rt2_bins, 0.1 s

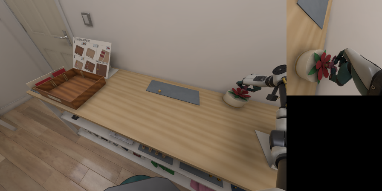R 511 -756 127, 29 -50 -81, 88 48 1, 8, tips 17 30 106, 18 62 108, 7 44 68, -10 41 61, -21 40 55. Base. Camera 160 -22 506, 70 -14 -70, -17 -98 3

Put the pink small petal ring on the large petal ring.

0 128 128 128 126 127 128 242 128 128 128 128 128 128 128 128 128 128 128 128 128 128 128 128 128 128
